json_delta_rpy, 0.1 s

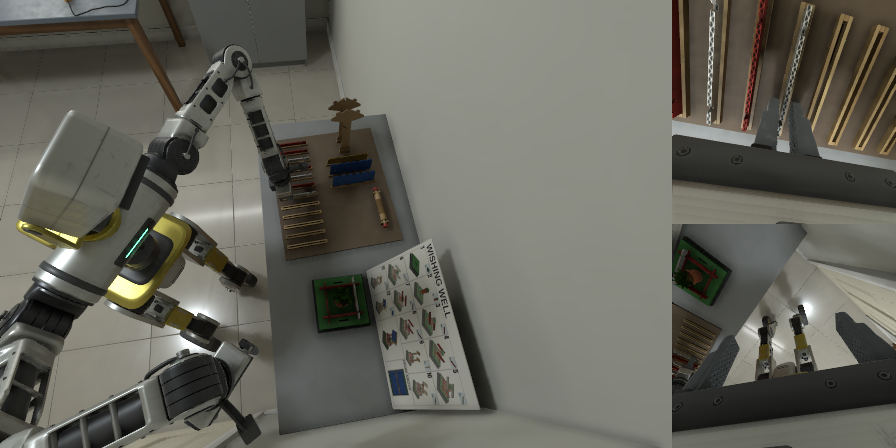R 450 -143 449, 0 0 -100, -10 -100 0, 110. L 231 415 37, 12 9 -99, 60 -80 0, 13. Base. Camera 584 -62 1123, -13 38 -92, 91 42 4

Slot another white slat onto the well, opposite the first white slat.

{"left": {"grip": 0.00}}
